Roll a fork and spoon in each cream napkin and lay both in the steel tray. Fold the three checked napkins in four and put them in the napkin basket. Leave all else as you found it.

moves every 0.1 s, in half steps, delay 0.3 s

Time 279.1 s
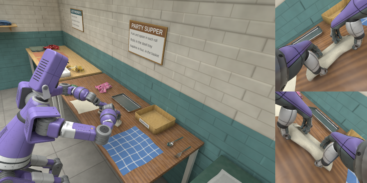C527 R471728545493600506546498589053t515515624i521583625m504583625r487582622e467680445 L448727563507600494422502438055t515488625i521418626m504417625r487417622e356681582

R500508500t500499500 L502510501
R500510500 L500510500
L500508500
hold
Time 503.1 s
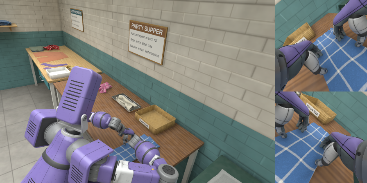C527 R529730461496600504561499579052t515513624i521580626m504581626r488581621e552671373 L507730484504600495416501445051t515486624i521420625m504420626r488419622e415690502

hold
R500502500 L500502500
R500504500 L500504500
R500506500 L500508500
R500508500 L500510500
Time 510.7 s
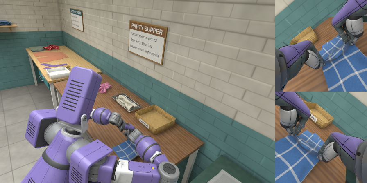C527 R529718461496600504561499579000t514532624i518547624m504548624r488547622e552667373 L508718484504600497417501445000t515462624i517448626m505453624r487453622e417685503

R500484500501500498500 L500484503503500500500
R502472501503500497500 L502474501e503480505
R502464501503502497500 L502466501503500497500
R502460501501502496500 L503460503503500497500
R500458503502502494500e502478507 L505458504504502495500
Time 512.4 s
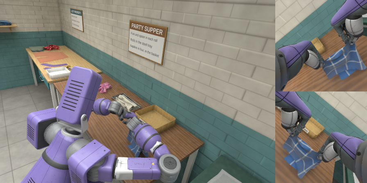C527 R531693464506599512564487576000t514532624i518547624m504548624r488547622e553657376 L512693487513599505415514449000t515462624i517449626m505453624r487453622e420672506

hold
hold
hold
hold
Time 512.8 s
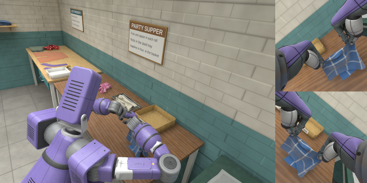C527 R531693464507599512563486576000t514532624i518547624m504548624r488547622e553657376 L511693487513599505415514449000t515462624i517449626m505453624r487453622e420672506

hold
hold
hold
hold
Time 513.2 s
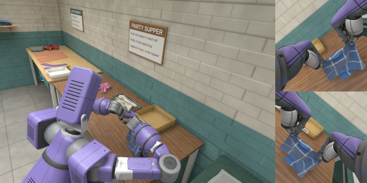C527 R531693464507599512563486576000t514532624i518547624m504548624r488547622e553657376 L511693487513599505415514449000t515462624i517449626m505453624r487453622e420672506

hold
hold
hold
L500502500
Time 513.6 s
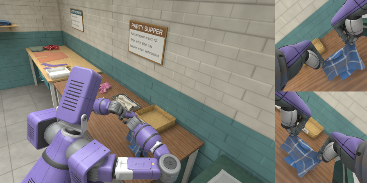C527 R531693464507599512563486576000t514532624i518547624m504548624r488547622e553657376 L511693488513599505415514449000t515462624i517449626m505453624r487453622e420672506

R500508500499500502500 L500508500499500502500
R500518500497500503500 L500518500497500503500
R500530500496500505500 L500530500496500505500
R500536500496500505500 L500538500496500505500
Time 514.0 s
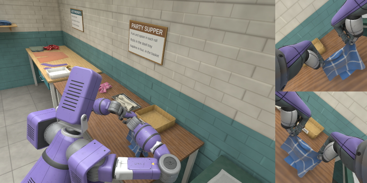C527 R531694464507599512564487576000t514532624i517547624m504548624r488547622e553657376 L511694487513599505415513449000t515462624i517449626m505453624r487453622e420673505

R500542500496498505500 L500542497495498503500
R500546500496498505500e500510497 L500544497493498505500
R498546499496500505500 L500546497
R498546499496500505500 L500548500496500505500
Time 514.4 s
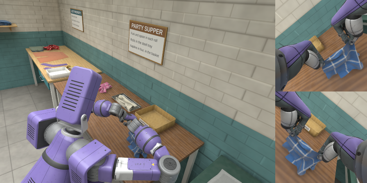C527 R531701464503600509564491577000t514532624i517547624m504548624r488547622e553660376 L511701487510600502415509448000t515462624i517449626m505453624r487453622e419676505

R498546499 L498548499
R500546500497498503500 L500544497499500502500e495516496
R501548498 L500548497497500503500
R501546498499498502500 L500546500497498503500
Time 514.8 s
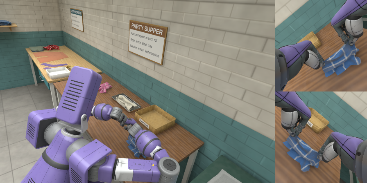C527 R531711464500600507564495577000t513532624i517547624m504548624r488547622e553663375 L511711487507600499415505447000t515462624i517448626m505453624r487453622e419681504

R501546498497500503500 L498546499
R500546500 L498546499499498502500
R498542499499500502500 L498542499
R498536499 L500536497499500502500
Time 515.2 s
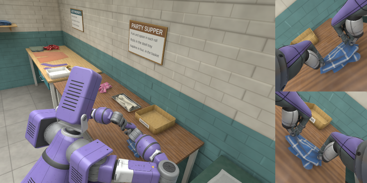C527 R531721464498600505563497578000t513532624i517547624m504548624r488547622e552668375 L511721486505600498415503447000t515462624i517448626m505453624r487453622e418685502

R501528498500498500500 L501528498
R501520498e500500500 L500520500
hold
R500504500
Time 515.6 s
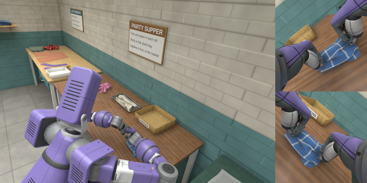C527 R531728464497600504563498578000t513532624i517547624m504548624r488547622e552671375 L511728486504600497416501446000t515462624i517448626m505453624r487453622e417689501

R500502500499500502500
hold
hold
R500502500
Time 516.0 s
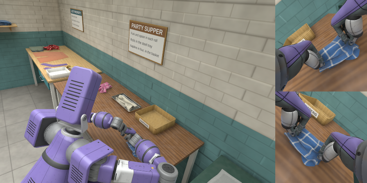C527 R531729464497600504562499578000t513532624i517547624m504548624r488547622e552671375 L511730486504600497416501446000t515462624i517448626m505453624r487453622e417690501

Rt503521493i502489496m500498499r500502500 Lt502481493i503515495m500502499r500499500
Rt502509497i503500500m500508501r499511501 Lt501494497i503504498m499492501r499489501
R500500500t501494500i503520503m500515501r499520501 Lt499511500i502485500m499481502r499479501
Rt501487500i501524501m500519501r500522500 Lt498518501i500479500m500477502r499477500
Rt501483501i500521500m500514500r501515499 Lt499519501i499482500m500486500r501485499
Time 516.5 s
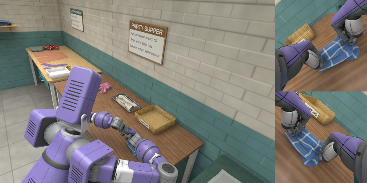C527 R531729464497600504562499578000t514533624i519548625m504549624r488548622e552671375 L511730486504600497416501446000t517462624i522449626m504452624r487452622e417690501

Rt500487500i500515498m500511500r501509499 Lt499510500i499490499m500491499r501493499
Rt500491500i500505499 Lt500503500
Ri500501500r500502500 Li500498500
hold
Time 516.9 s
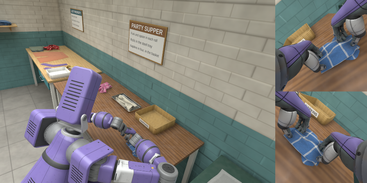C527 R531729464497600504562499578033t515521624i521571626m504568625r488571622e552671375 L511730486504600497416501446034t515479624i521429626m504430625r487428622e417690501

Rt500499500i500501500r500499500
Rt500508500i500499500m500499500r500495500
Rt501515498i500495499m500497499
Rt501520497i500491499m500495499
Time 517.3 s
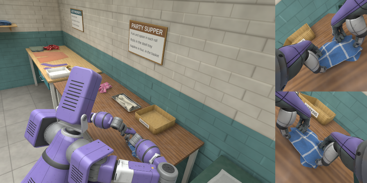C527 R531729464497600504562499578043t515516624i521574625m504573625r488574621e552671375 L511730486504600497416501446038t515480625i521427625m504427625r487426622e417690501

Rt501513498r500498500
Rt500504500i500497500m500497500r500497500
Rt500498501m500497500r500495500 L500498500
R500498500t499496501
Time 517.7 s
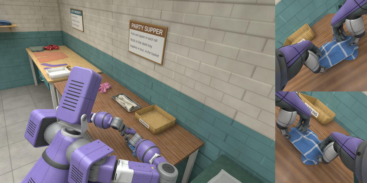C527 R531729464497600504562499578018t516534622i521567624m504569624r488569621e552671375 L511730486504600497416501446038t515480625i521427625m504426625r487426622e417690501

Rt499496501r500496500
Rt499496501m500499501 L500498500
R500498500i500501501m500500501
Rt500498501
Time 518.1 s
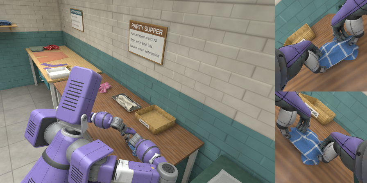C527 R531729464497600504562499578020t516531623i521566625m504566624r488564621e552671375 L511729486504600497416501446038t515480625i521427625m504426625r487426622e417690501

Rr500499500 L500498500
Rm500499500
R500498500i500499500r500499500
Rr500499500
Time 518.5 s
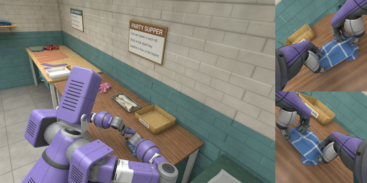C527 R531729464497600504562499578023t515529624i521567625m504566625r488562621e552670375 L511729486504600497416501446038t515480625i521427625m504426625r487426622e417690501

L500498500
hold
hold
hold
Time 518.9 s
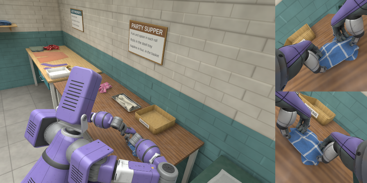C527 R531729464497600504562499578022t515529624i521567625m504565625r488561621e552670375 L511729486504600497416501446038t515480625i521427625m504426625r487426622e417690501

R500488500 L500490500
R501474498 L500476500e505482507
R501462498 L500462500
R503454497 L497456503
R504456495500498500500t500497500i500501500m500503500r500508500 L496456505500504500500
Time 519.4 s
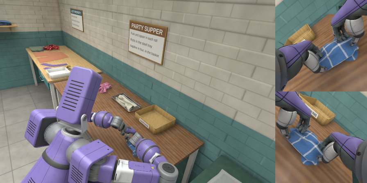C527 R531726463497600504562499578022t515529624i521567625m504565625r488561621e552669375 L511726486504600497416502446038t515480625i521427625m504426625r487426622e417688502

R505460494498494499500t500492500i500507500m500509500r500512500 L495460509500510500500
R509466489498492499500r500511500 L490464515502518501500
R514468486497490497500 L484468526503522503500
R518472481497488497500 L479472535503524503500
